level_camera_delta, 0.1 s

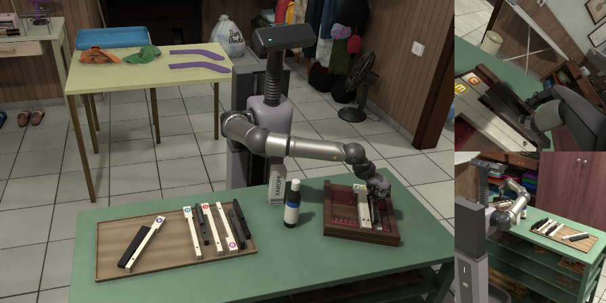R 503 839 1006, 6 99 9, 96 -3 -26, 8, tips 13 28 104, 20 48 106, 5 49 105, -8 36 47. Base. Camera 945, 1 55 83, 100 -2 0

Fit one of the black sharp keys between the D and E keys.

R500503500500499500492t502515495i498490496m499493497r500500500
